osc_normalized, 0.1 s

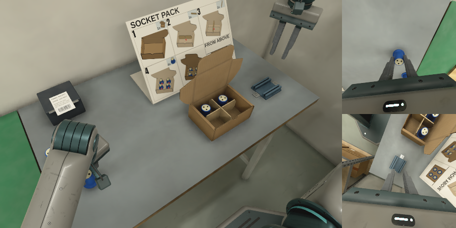R 493 -234 182, 0 0 -100, 94 35 0, 30. L 513 481 49, 25 8 -97, -30 95 0, 33. Base. Camera 136 455 694, 52 -36 -78, -56 -83 0

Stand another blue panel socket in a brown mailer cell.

[0.000, 0.000, 0.000, 0.000, 0.000, 0.000, 0.53, -0.002, -0.012, 0.140, 0.000, 0.000, 0.000, 0.66, 0.000, 0.000, 0.000]
